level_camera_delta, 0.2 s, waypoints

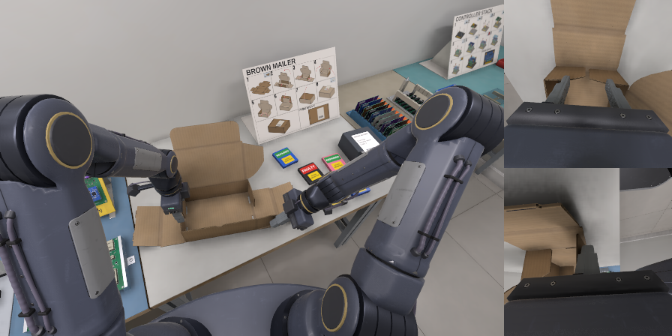R 71 705 331, -66 74 -12, 18 1 -98, 0. L -221 661 359, -1 100 1, -19 -1 98, 63. Base. Head -10 52. Camera 1544, 0 79 62, 100 0 0

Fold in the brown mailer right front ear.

R491498525500500500501 L501513498499500499503 B500500500 E499500
